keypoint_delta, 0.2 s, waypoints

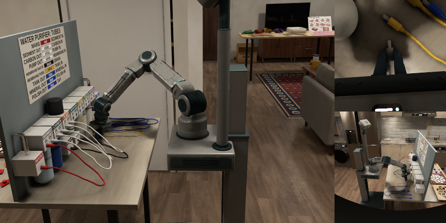R -407 752 1726, -24 93 27, 75 0 66, 13. Base. Camera 768, -1 33 94, 100 4 0

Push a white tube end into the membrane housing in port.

R504469492507500506488500491
